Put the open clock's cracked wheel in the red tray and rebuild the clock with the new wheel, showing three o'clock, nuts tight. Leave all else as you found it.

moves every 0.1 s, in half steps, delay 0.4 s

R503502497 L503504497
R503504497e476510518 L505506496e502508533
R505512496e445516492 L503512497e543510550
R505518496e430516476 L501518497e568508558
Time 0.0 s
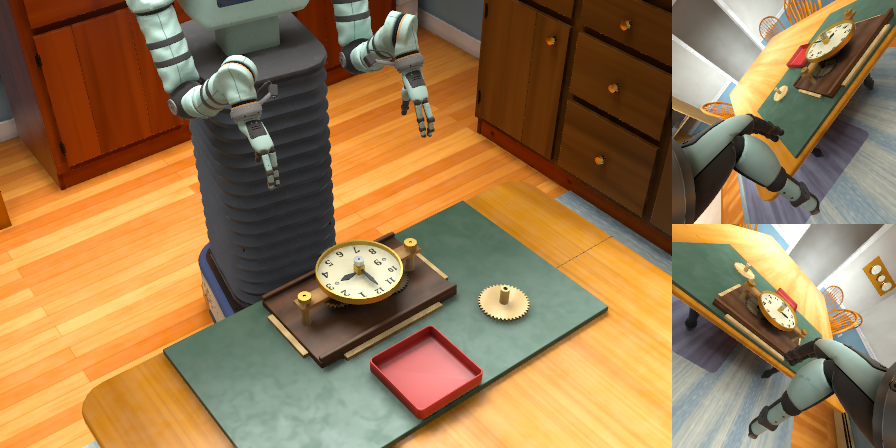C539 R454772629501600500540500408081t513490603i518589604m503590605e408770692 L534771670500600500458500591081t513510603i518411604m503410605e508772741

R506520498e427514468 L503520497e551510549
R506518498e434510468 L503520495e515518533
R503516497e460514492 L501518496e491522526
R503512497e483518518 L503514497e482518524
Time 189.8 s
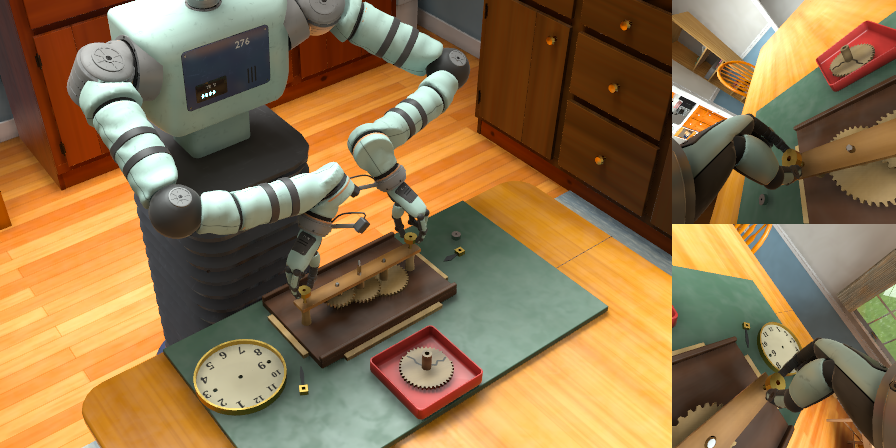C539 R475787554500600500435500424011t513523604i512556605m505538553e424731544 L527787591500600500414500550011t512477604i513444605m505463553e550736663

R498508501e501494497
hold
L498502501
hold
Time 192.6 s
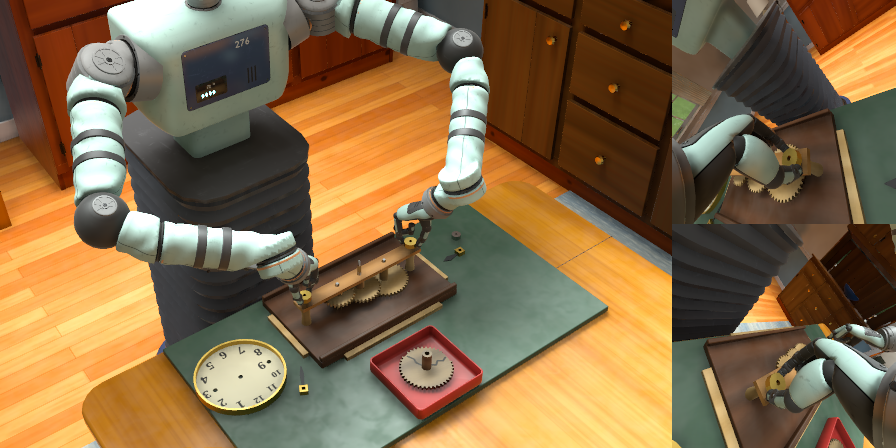C539 R475790554499600499559502581011t512523604i514555605m505538553e397725531 L527790591499600499590501457011t514477604i513445605m505463553e553715644

R499504503497606499500 L499500503501608497500
R498502501495610497500 L498502501499610498500
R501502502497610499500 L498502501499610498500e494492487
R501502502497610499500 L501502502499610498500
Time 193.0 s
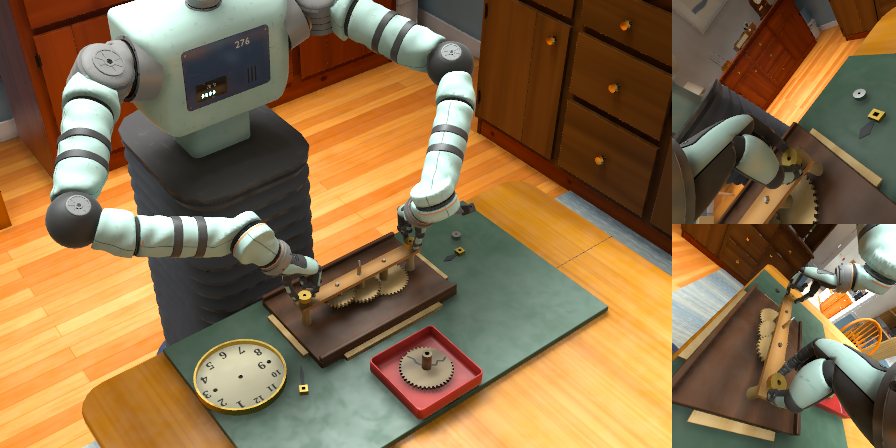C539 R475790554498600501598502520010t511524604i513556605m505538553e386723530 L527790591499600499537500407011t513477604i513445605m505463553e547715632

R500502500496610499500 L500502500499610498500
R501502502496608501500 L500502500499610498500t499485496i503514496
R499502503497594503500t504516495 L498500501497596499500
R499502503496552501500 L498500501497552499500
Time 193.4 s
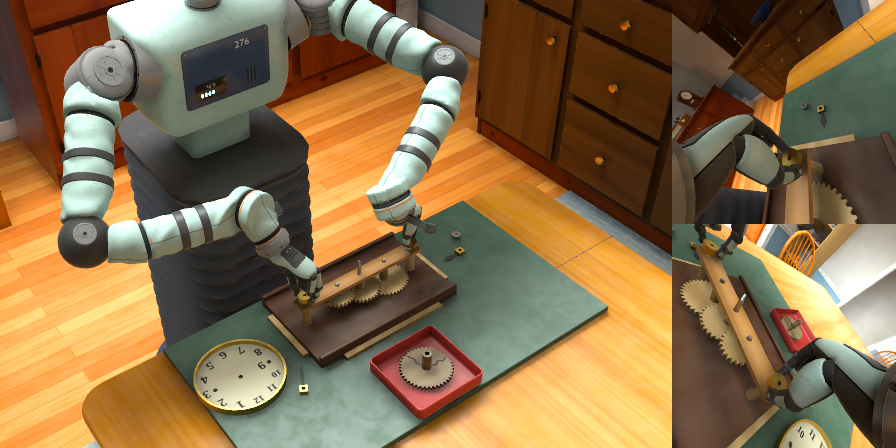C539 R475790554500600502580502441010t512524604i513556605m505538553e385742538 L527790591499600500456500410011t514477604i513445605m505463553e544715627

R499502503496516501500e517510520 L498500501497516499500
L497500499
hold
Le501504502
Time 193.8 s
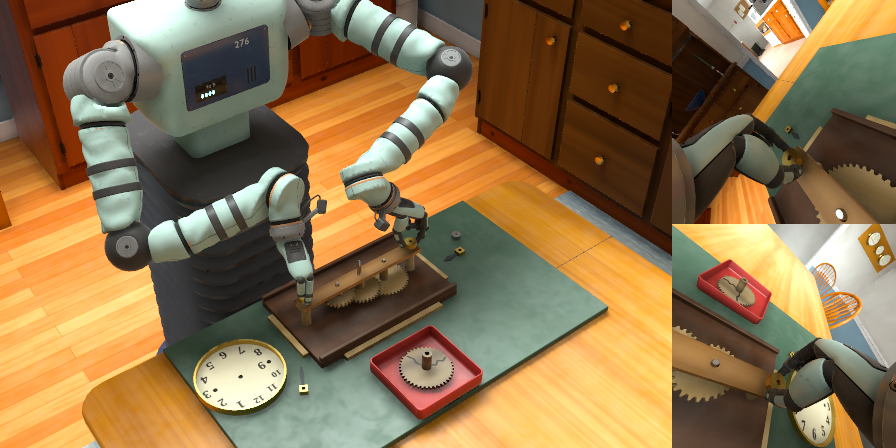C539 R475790554500600502520502402011t513524604i513556605m505538553e398760556 L527790591499600501407500463011t513477604i514444605m505463553e547719634

L498502501e500526515
Rt501515496 Le497546524
Le492550528
Le489548524
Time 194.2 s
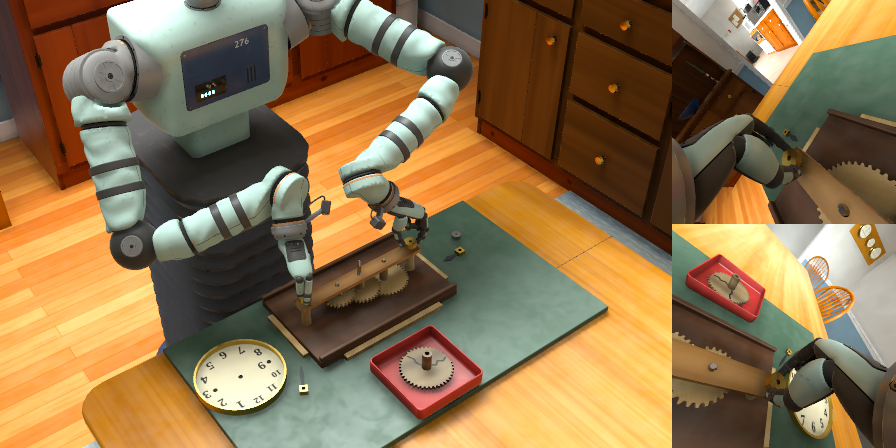C539 R475790554500600500517500402010t514524604i513556605m505538553e399762559 L527790591500600500406500465010t512476604i514444605m505463553e547720635

Le492532515
hold
hold
hold
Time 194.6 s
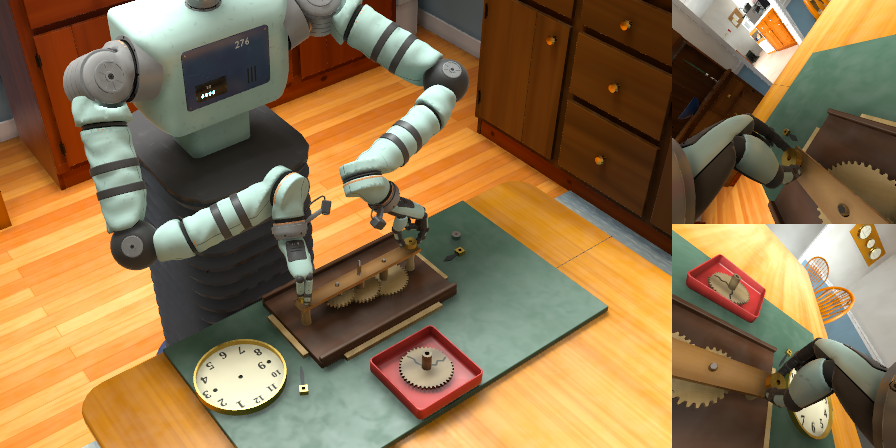C539 R475790554500600500517500402011t514524604i513556605m505538553e399762559 L527790591500600500406500465010t512476604i514444605m505463553e546729640

R498502501500492500500t501508498i501492498 L500502500500492500500t501493498i500508498
R498502501500482500500t500501500i500499500 L500502500500482500500t501500500i500501500
R498502501500466500500t500499500i500501500 L498502501500468500500t500501500i500499500e505448463
R500502500500450500500t499498500i500501500 L498502501500450500500t500501500i500498500
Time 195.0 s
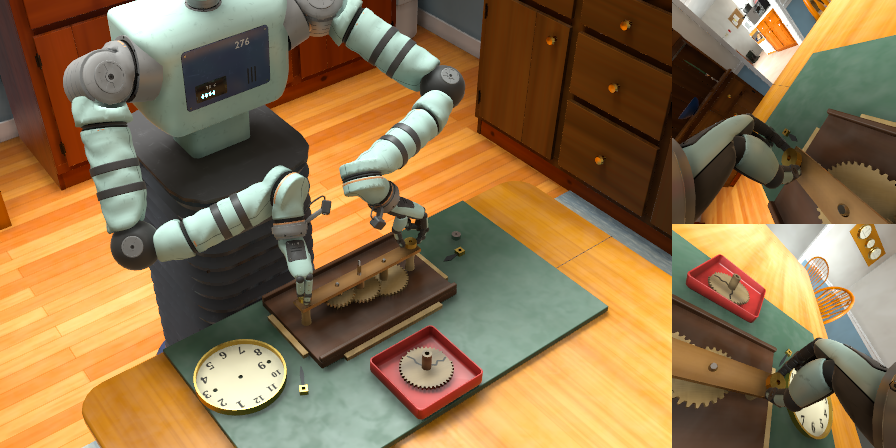C539 R475790554500600500517500402010t514524604i513556605m505538553e399762559 L527790591500600500406500465010t512476604i514444605m505463553e545734642

R500502500502428499500t499498500i500501500 L498500501500426500500t500502500i500498500
R498502501502406499500t499497500i500502500e447416422 L499500503500408500500t500502500i500498500
R496502501500398500500t500497500i501503500 L501500502500400500500t501502500
R496500501502396499500t500497500i500502500m500500501 L500500500501398502500t501503500m500501503
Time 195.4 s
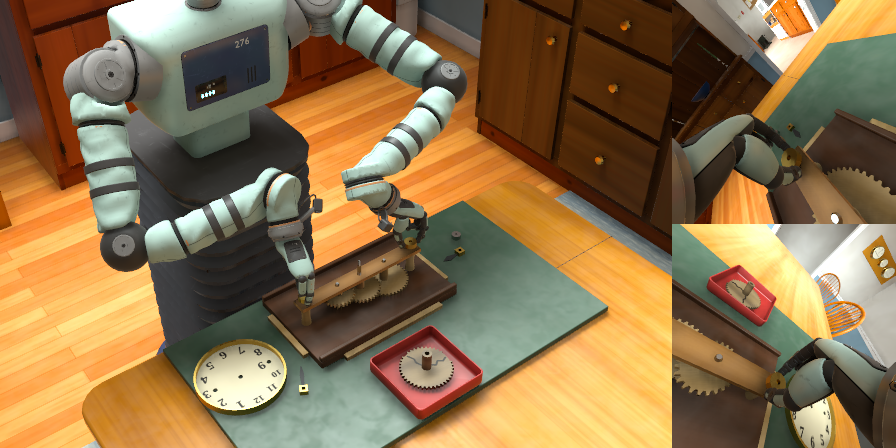C539 R475790554500600500537500407013t514522605i513558606m505538553e397758553 L527790591500600500415500448013t511478604i514442605m505463553e545729638

R498500501502396499500m500499504 L499500503501398502500i499499500m500500505
R501500502502398499500t499499500m500500505 L501500502500400500500m500500505
R501500502502402499500m500500505 L501502502500404500500m500500505
R499500498502406499500m500500505 L501502502500408500500m500500505
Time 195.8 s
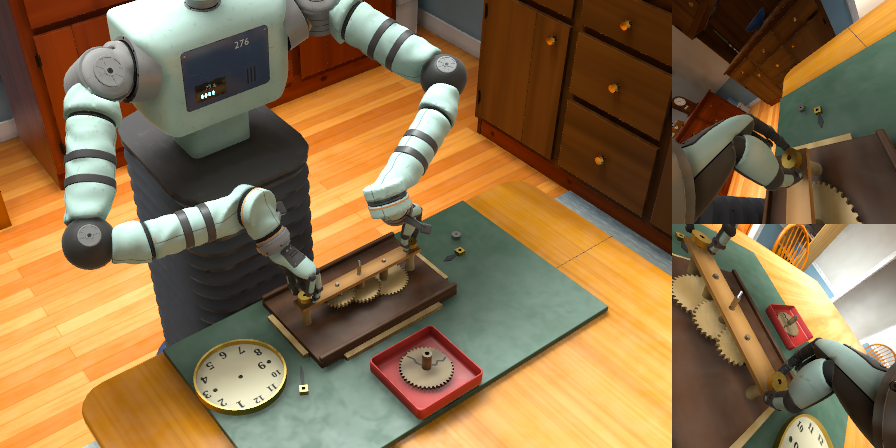C539 R475790554499600499588501453017t514519605i513560606m505538553e386743539 L527790591500600500470500405016t512480604i514440605m505463553e544721630

R501500496502406499500m500499503 L501502504498406501500
R502498499502404499500m500500503 L499502503498404501500
R501498504502400499500 L499502503499404503500
R499500504502398499500m500500501 L499502504499402503500
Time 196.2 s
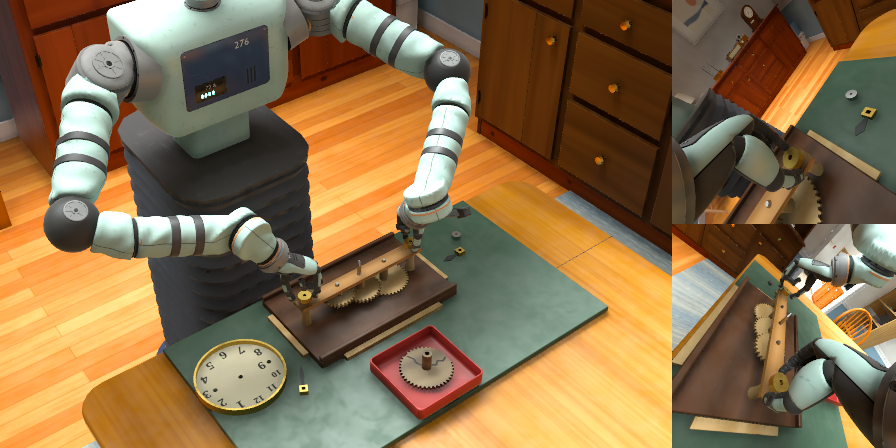C539 R474790554499600499596501528018t513518605i513561606m505537559e385726530 L527790590500600500545500411018t512482604i513439605m505463559e546719632

R501500504502398499500 L499502504500400500500
R501500502500396500500 L499502504500400500500
R499500503498396501500 L499502503498400501500
R497502503498398501500 L499502503497400499500
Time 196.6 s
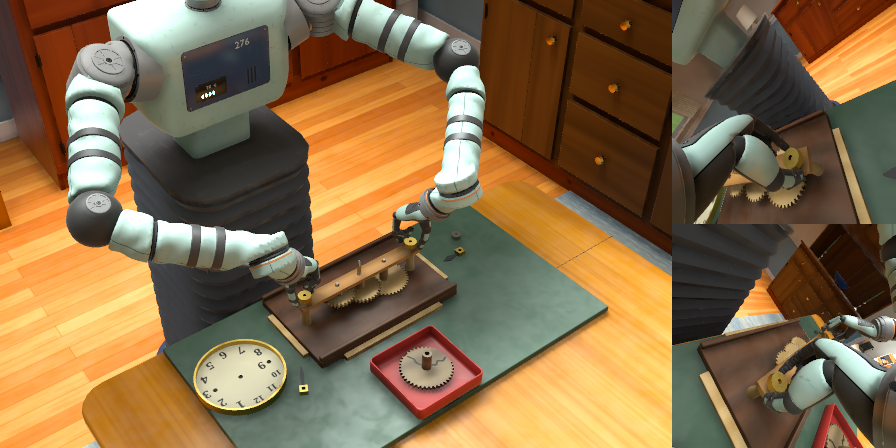C539 R475790553500600499552501585018t513518605i513561606m505537562e395723530 L527790590500600500594500465018t512482604i513439605m505463562e551720644

R498502501498402501500e581482531 L499502503497404499500e513462555
R497502499498408501500 L497502503497410499500
R497502499496414501500 L494502502499416498500e506468525
R498502501496420501500 L490500501498424501500e497510532
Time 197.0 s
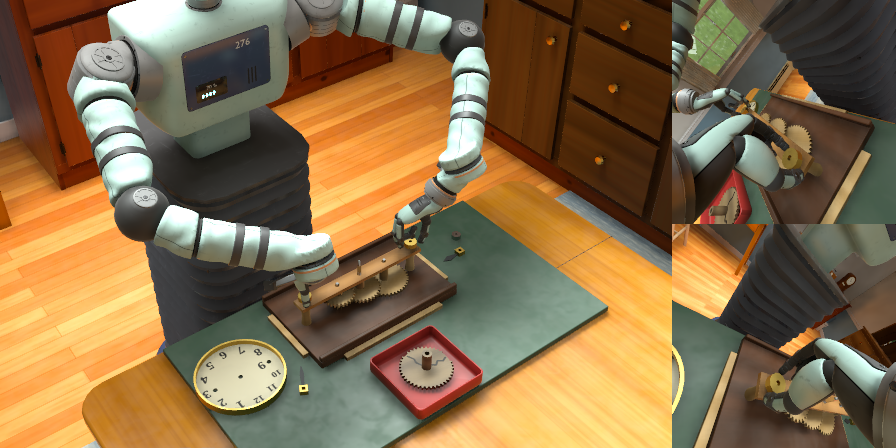C539 R475790554501600501476500597018t513518605i513561606m505536562e412725535 L527790590500600501591499542018t512482604i513439605m505463562e556719661

R498502501498424501500 L492500500499426503500e489548545
R498502501498418501500 L496502501500416500500
R496502501498406501500 L498502501499404498500
R496502501497400499500 L499500498497398497500
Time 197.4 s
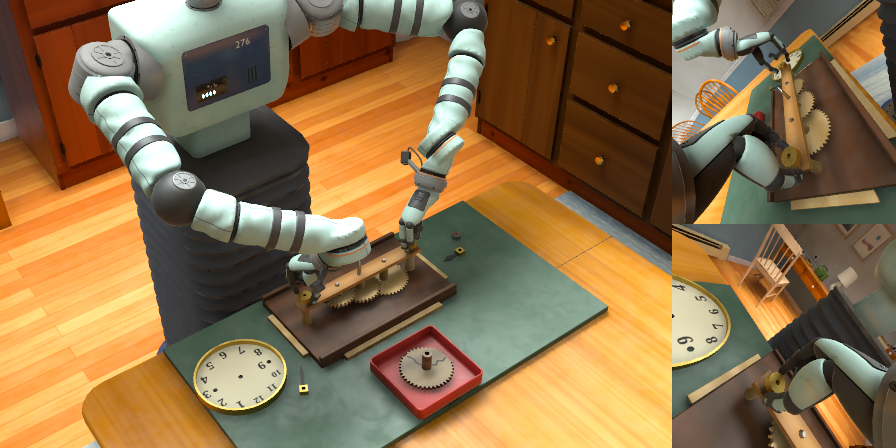C539 R475790554500600501419500559018t513518605i513561606m505536562e427723542 L527790591501600501545499590018t512482604i513439605m505463562e558712670

R497502499499400498500 L499500498499396496500
R497502499500400500500e488500489 L499500498499396498500
R497502499498400501500e482494483 L497502499501398497500
R498502501498426501500 L498502501501424497500
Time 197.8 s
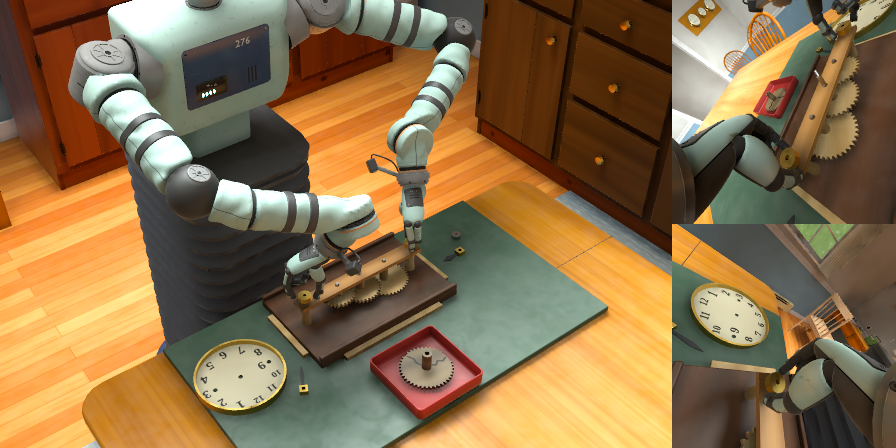C539 R475790554500600500400500495018t513518605i513561606m505536562e432723545 L527790591499600501479499598018t512482604i513439605m505463562e554726678

R499502503500470500500 L496500501501468496500
R498502501500494500500
L499504503502500499500
hold
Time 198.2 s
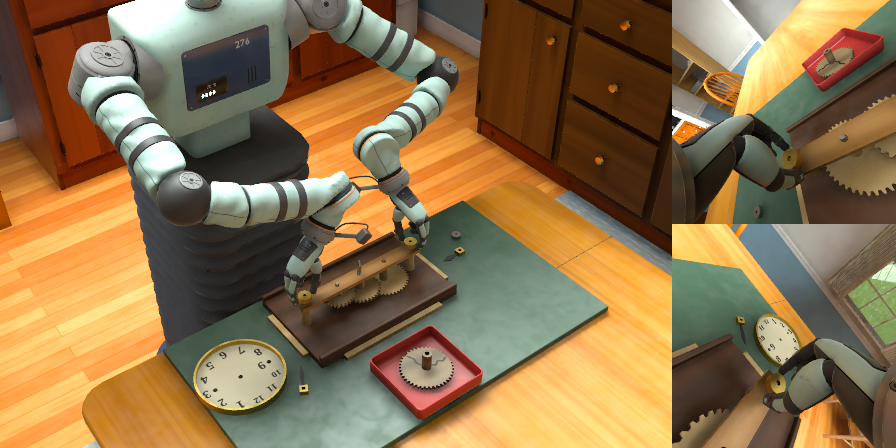C539 R475790554500600500431500428018t513518605i513561606m505536562e428724543 L527790591499600500417499556018t512482604i513439605m505463562e546744671

hold
hold
Rt500504500i500496500 Lt501497500i500503500
Rt500505500i500494500 Lt501496500i500505500
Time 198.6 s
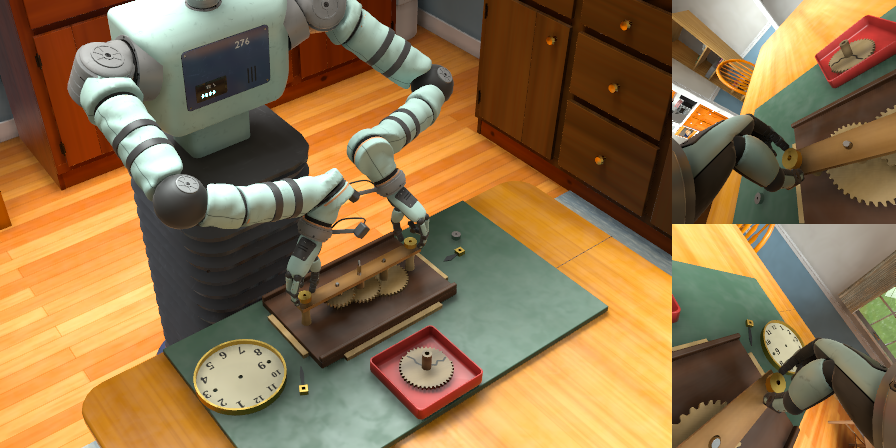C539 R475790554500600500436500423018t513518605i513561606m505536562e427725543 L527790591500600500413500550018t512482604i513439605m505463562e543748668

Rt500505500i500494500 Li500505500
Rt500502500i500497500 Lt500496500i500505500
Rt500506499i500493498 Li500500499
Rt501512497i502487496m500500497 Li500505499
Rt501516495i502483494 Lt501492498i502511497m500500498
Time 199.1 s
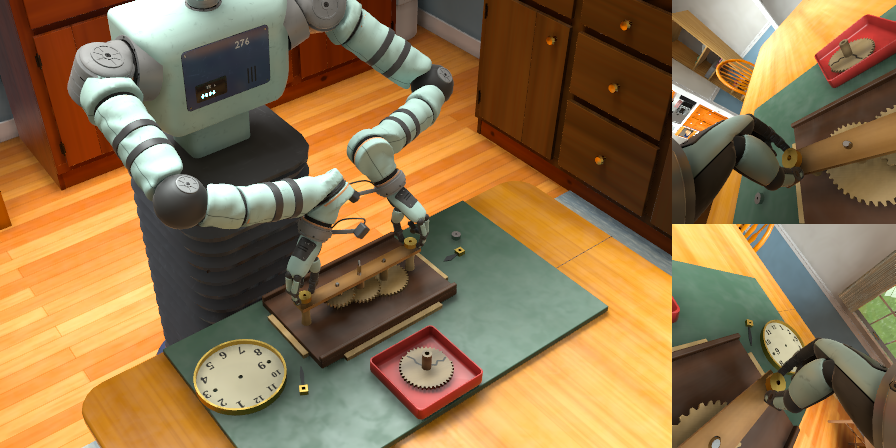C539 R475790554500600500436500423013t513521605i513558606m505536562e427725543 L527790591500600500413500550014t513479604i513442606m505463562e543748668

Lt501486496i502517495m500500497
R498502501500510500500t501516495i502483495m500500497 L498500501500510500500t501486496
R496502501500550500500 L498502501500550500500t501485496i502517495m500500497
R496502501500590500500m500500497 L498502501500590500500t502485496e554416544
R499502503500606500500 L496502501500606500500m500500497
R499500503499608498500i503485495m500500497 L496502501501608502500
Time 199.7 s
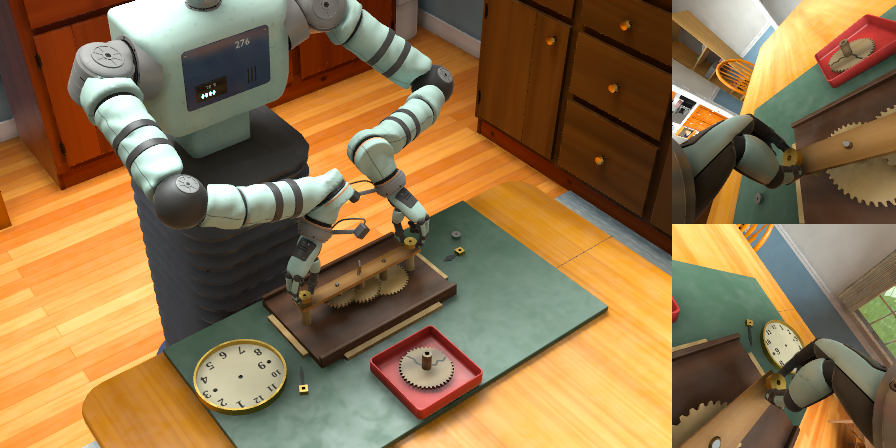C539 R475790554500600500435500424010t513523604i512555605m505536559e427725543 L527790591500600500414500551011t512477604i513444605m506463560e543748668

R498500501501608497500 L496502501501610502500
R498502501502602499500 L494502502499606503500m500500498e531402486
R498502501500584500500i502484494m500501498 L496500501497588503500e527398458
R498502501500570500500 L498500501499570503500e518404442
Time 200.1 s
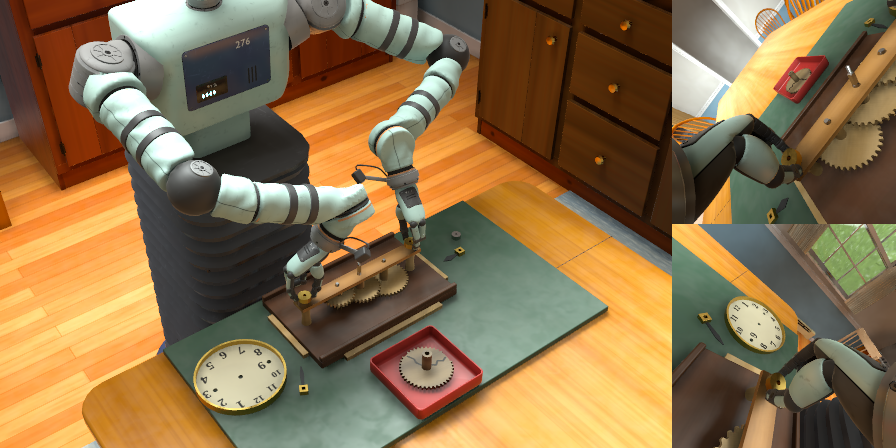C539 R475790554500600500402500481010t513523604i512555605m505537556e433720545 L527790591501600501464499593010t513477604i512444605m506463557e551735676

R496502501502564499500 L500500500500564500500t501486496m500500498
R496502501499570498500 L502502499501572497500
R498502501499584498500 L498502501500584500500
R498502501500594500500 L496500501499596503500
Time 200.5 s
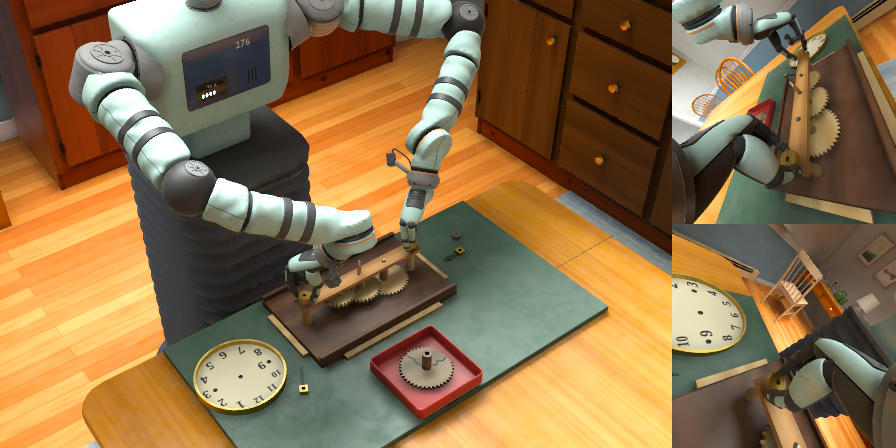C539 R475790554500600500414500551010t512523604i514555605m505537553e431719543 L527790591500600500535500594010t513477604i512444605m506463555e557715674

R498502501500600500500e425494461 L496500501501604502500e488530441
R498502501499604498500t504517495i501485495 L496502501501608502500
R496502499501606497500e410484467 L496502501500610500500t498486495i503517494m500499500
R496502499501608497500 L496500501502610499500
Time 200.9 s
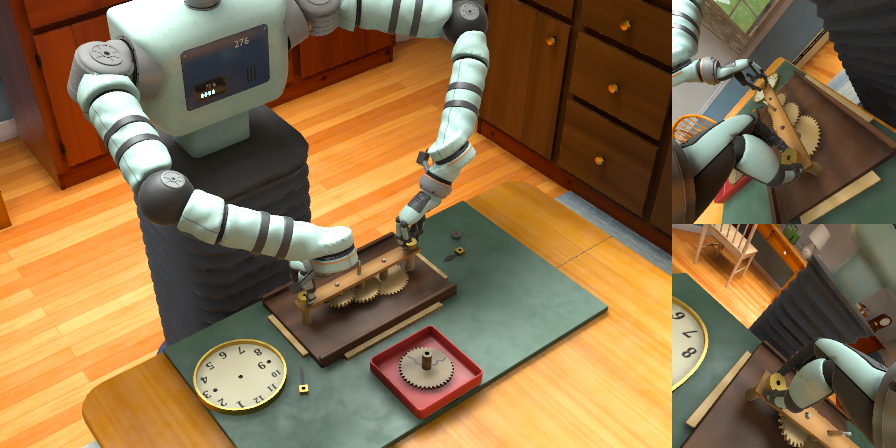C539 R475790554500600499458501591011t512522604i514554605m505538553e423720538 L527790591501600500581499559010t515476604i512444605m506463553e558711665

R497502499499608498500 L496502501501612497500e468498411
R498502501499596498500 L498502501499600498500
R496502501499576498500e495434489 L498500501502578499500
R496502501500560500500 L498500501501564497500
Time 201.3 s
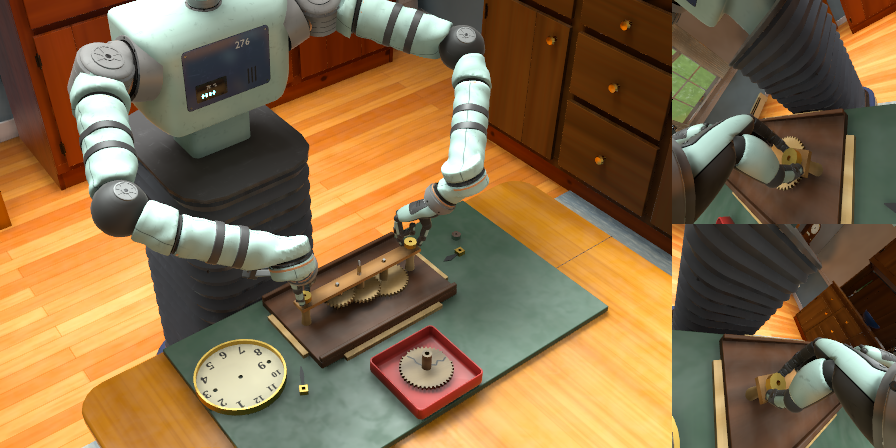C539 R475790554499600499537501593011t513523604i513555605m505538552e405719531 L527790591499600499598500481011t514477604i512445605m506462553e555717651

R497502503500554500500e495478497 L498502501499558498500
R497504509500562500500e446564502 L498502501499568498500
R495504506500584500500e433608514 L496500501501588497500
R497502499497602499500 L496500501501602497500
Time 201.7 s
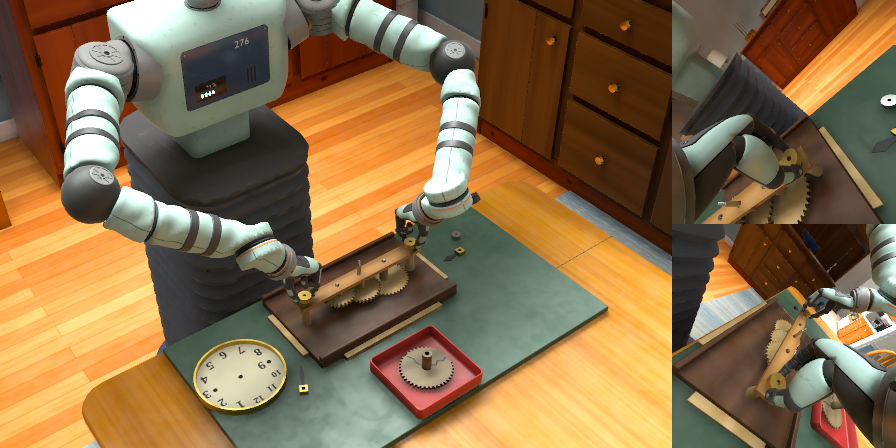C539 R475790553499600500587501549011t513523604i512555605m505538552e397708527 L527790591499600500565501424011t514477604i513445605m506462553e549717636

R497502499497608499500 L496502501499606498500
R498502501497610499500 L499502503499608498500
R498502501498610501500e549572535 L499502503499610498500
R498502501496608501500 L496502501499610498500
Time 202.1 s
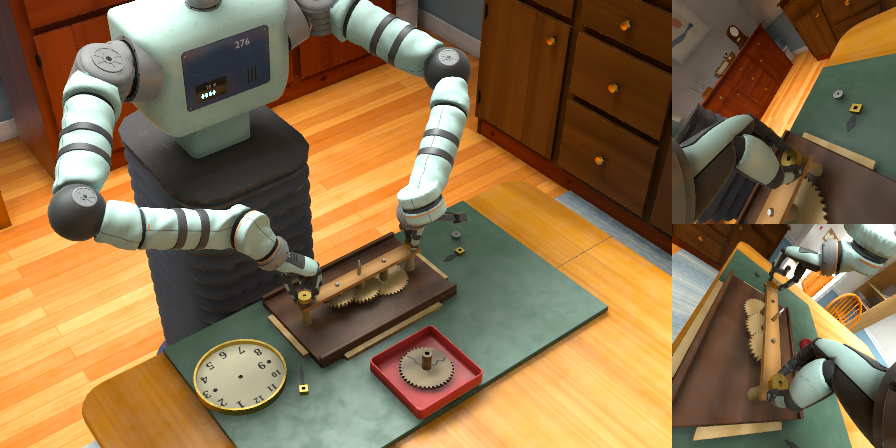C539 R475790554498600501600502495010t512524604i512556605m505538552e389718528 L527790590499600500512500401011t513477604i513445605m506462553e545717630

R499502503496608501500t500515495i503483495 L498502501500610500500
R499500503496588501500e557560556 L498500501497588499500
R499502503497542503500 L496500501497544499500
R499502503499510503500 L496500501
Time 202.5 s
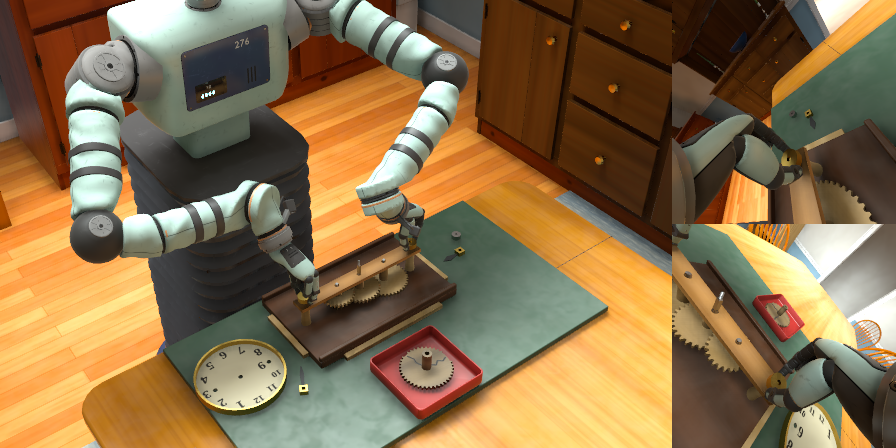C539 R475790554500600502563501422010t514524604i512556605m505538552e392737536 L527791591499600501435500424011t513478604i513445605m506462553e544719630

hold
hold
R496502501498492501500t501509498i501491498 L498500501497494499500t499492498i501509498
R496502501500482500500t500501500i500499500 L498500501497484499500t500499500i500501500
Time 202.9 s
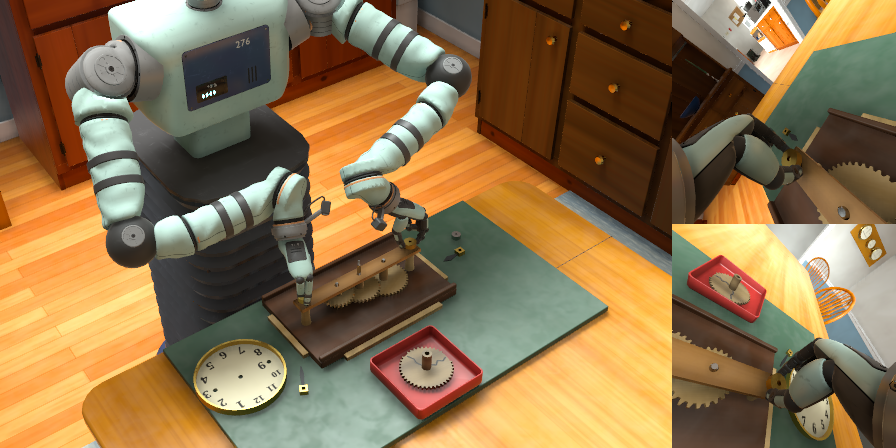C539 R475790554500600500518500402011t513523604i513555605m505538552e402749546 L527791591499600501406500465011t513478604i513445605m506462553e547725637

R498500501500468500500t500499500i500501500 L496500501499466498500t500501500i500499500
R498502501500450500500t499498500i500501500 L496500501500448500500t500501500i500499500
R498502501502426499500t499498500i500501500 L497502499500426500500t500502500i500498500
R498502501502408499500t499497500i500502500e449426449 L500502500500408500500t500503500i500498500
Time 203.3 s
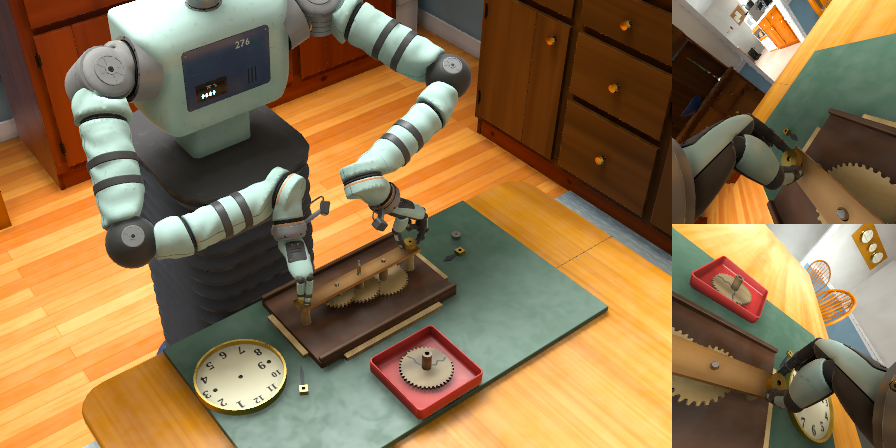C539 R475790554500600500522500402011t513523604i513556606m505538552e402749545 L527791591500600500408500462012t513478604i513445605m506462553e547725638

R498502501500398500500t500497500i501503500 L500500500500402500500
R498500501500396500500i500503500m500500501 L498500501500400500500i500498500m500500501
R499500503502396499500m500499505 L499500503500398500500m500501504
R499500503502400499500e505404469 L501502502500402500500i500498500m500500505
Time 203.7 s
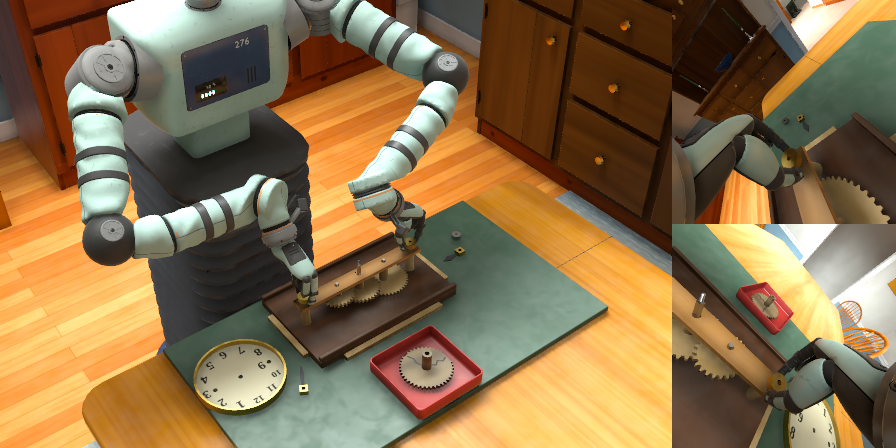C539 R475790554500600500563500422015t513521604i513558606m505538552e395741539 L527791591500600500436500424015t513480604i513442605m506462553e545721631

R500500500502420499500m500500505 L503502501498420501500m500500505
R502500499502438499500m500500505e545408484 L501502502499440503500m499500505
R501500502503446501500m500500505 L499502503501448502500
R499500498501448502500e546444498 L499502504500448500500
